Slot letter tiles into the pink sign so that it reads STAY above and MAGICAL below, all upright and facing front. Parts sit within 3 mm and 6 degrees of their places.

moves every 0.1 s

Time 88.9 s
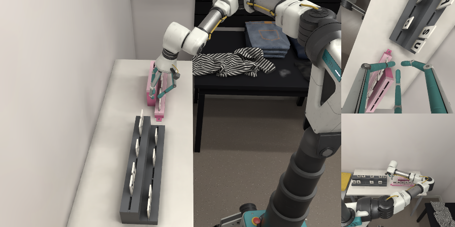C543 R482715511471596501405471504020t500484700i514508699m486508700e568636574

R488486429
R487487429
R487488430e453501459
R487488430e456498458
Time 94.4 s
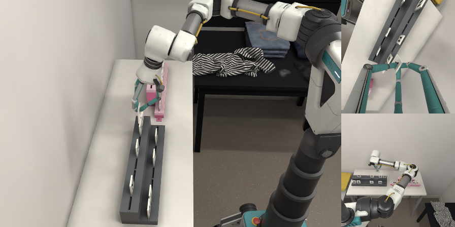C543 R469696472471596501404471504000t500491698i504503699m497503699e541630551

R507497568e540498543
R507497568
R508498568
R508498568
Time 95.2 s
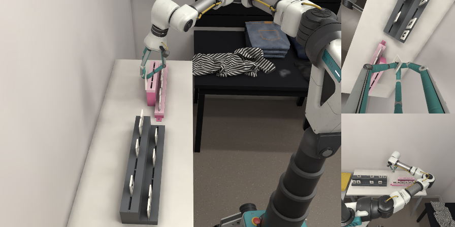C543 R474695522471596501404471504000t500491698i504503699m497503699e569629575

R507501568
R508501568
R508501568
R508502568500501501500
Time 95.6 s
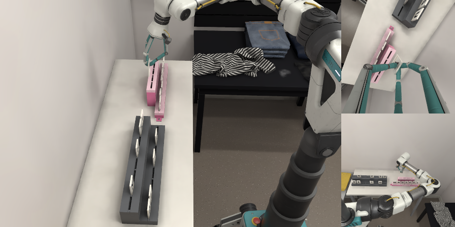C543 R476696546471596501404471504000t500491698i504503699m497503699e582629580

R507504568
R508506568
R507508566
R507512564
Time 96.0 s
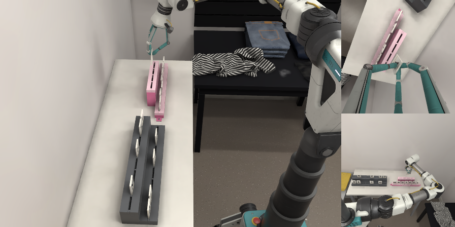C543 R478698569471596501405471505000t500491698i504503699m497503699e590630583

R506518553501500500500
R505525537
R504527520
R503525508
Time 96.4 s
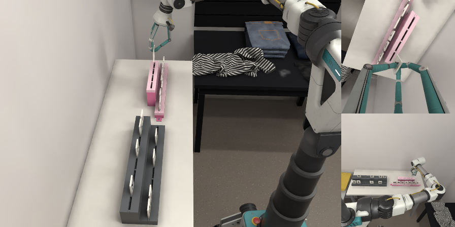C543 R479706584471596501404471505000t500491698i504503699m497503699e593630584

R502518501
R501511499
R501506498
hold
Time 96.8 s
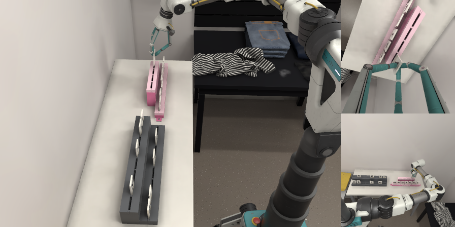C543 R479712585471596502405471505000t500491698i504503699m497503699e593631584

hold
hold
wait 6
R501500499
R501503499
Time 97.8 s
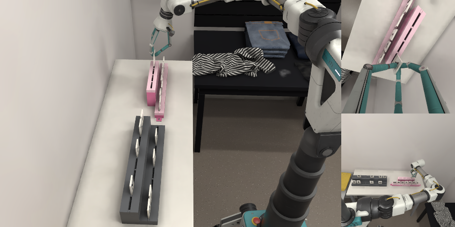C543 R479712585471596502405471505000t500491698i504503699m497503699e593631584

R501507499
R500509499
R500510499
R499509499
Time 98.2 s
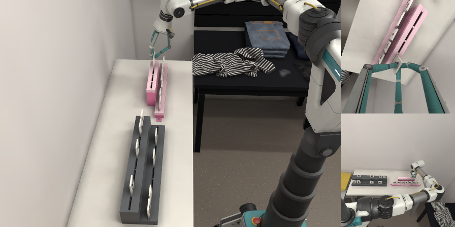C543 R479715585471596502405471505000t500491698i504503699m497503699e592632584

R499508499
hold
R500501498
hold
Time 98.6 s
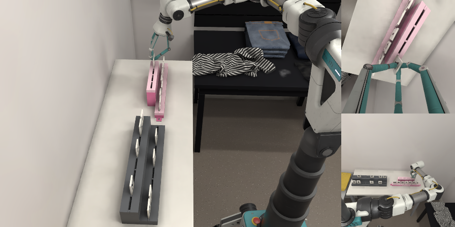C543 R478718585471596502404471505000t500491697i504503699m497503699e591633583

hold
Rt500526488i467480479m535479478
R501499499t500513495i483489490m517489490
Rt500498500i503501498m497501498
R500498499t500493502i510505500m489505500
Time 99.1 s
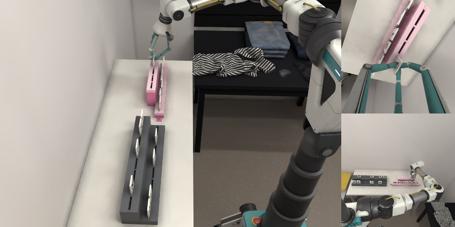C543 R478718585471596502404471505004t500489698i506504698m495504698e591633583

R500494499t500493502
R500489499t500493502i508504502m491504502
R501483499t500498501i503501501m497502501
R502477499m499500500
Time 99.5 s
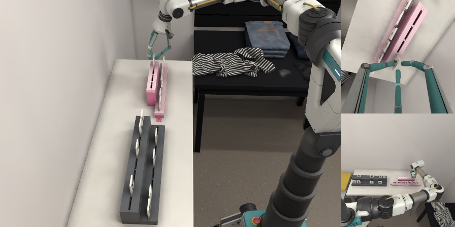C543 R478715585471596502405471505022t500482700i514508699m485509700e591632583

R502469498t500502500
R502464495
R501464479
R501470461
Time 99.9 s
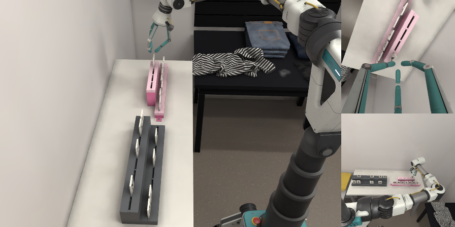C543 R478704582470596502405470505020t500484700i515508699m486508699e592631584

R501481442
R501490432
R501497428
R501501427
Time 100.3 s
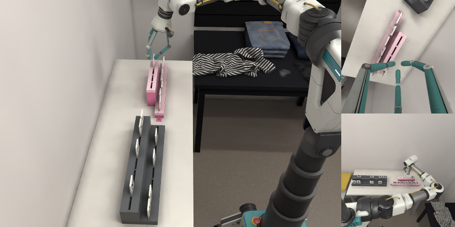C543 R478701560470596502405470505020t500484700i515508699m486508699e589631583

R502503428e479497494
R502504427e476496492
R502504427e473497490
R502505427e470501488
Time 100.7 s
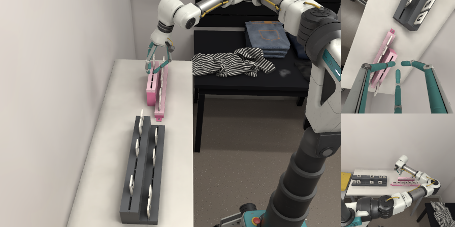C543 R478702536471596502405471505020t500484700i515508699m486508699e581631580

R501506428499499500500
R501505428
R502505428
R502506427
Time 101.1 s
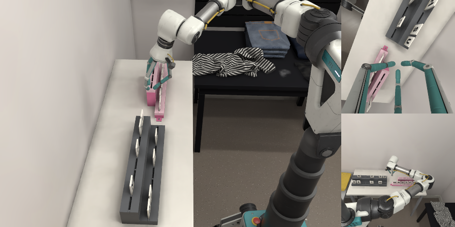C543 R478705512471596501405470505020t500484700i515508699m486508699e568632574

R501506428
R501506428e458505469
R501506428
R502506428
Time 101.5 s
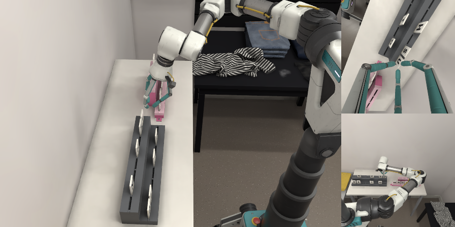C543 R479707487471596501405471504020t500484700i515508699m486508699e554634563

R502506428
R502507428
R502507427e463507453
R501506427
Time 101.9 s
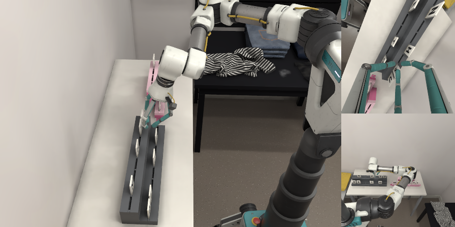C543 R479710463471596501404471505020t500484700i515508699m486508699e539637548

R501506428
R501507428
R502508428e474507443
R502507428
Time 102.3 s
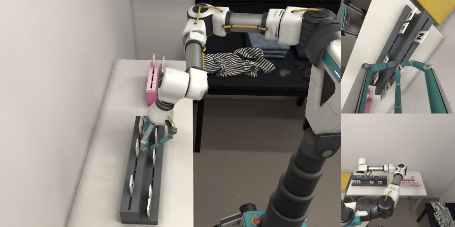C543 R479712442471596501404471505020t500484700i515508699m486508699e528640528

R502508428
R502508428
R501510428e488508435
R501512430e492508436
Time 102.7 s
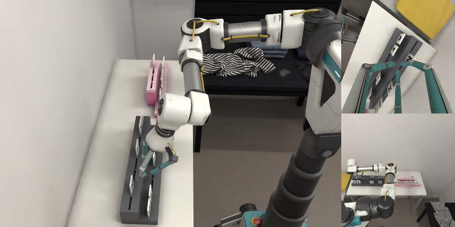C543 R479716415471596501404471505020t500484700i515508699m486508699e522642505

R501519437e497512442
R502527446e501516449
R502536465
R502540483
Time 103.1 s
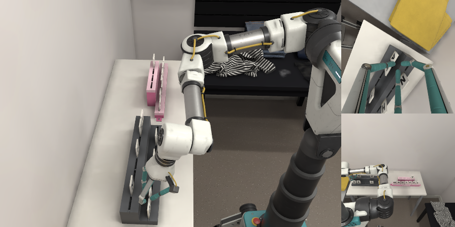C543 R479726398471596502404471504020t500484700i515508699m486508699e522647487

R501535495
R501526500
R501516500
R501510500
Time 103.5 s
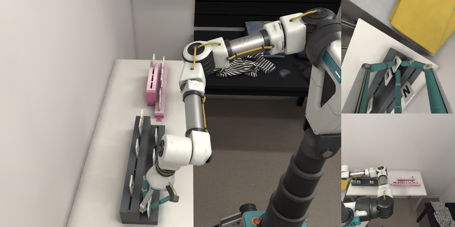C543 R479735398471596501404471504020t500484700i515508699m486508699e523653485

R501505499
hold
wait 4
R501500500
hold
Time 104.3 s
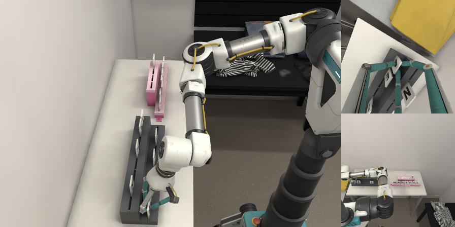C543 R479736398471596501405471504020t500484700i515508699m486508699e524654485

hold
Rt500506499i496498500m504498500
hold
Rt500506500i496498500m504498500
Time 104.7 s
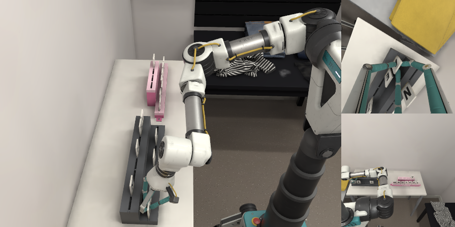C543 R479736398471596501405471504013t500488699i512507699m488506699e524654485

Rt500504500i496498500m504498500
Rt500499500i496497500m504498500
Ri495497500m504497500
Ri495497500m505497500
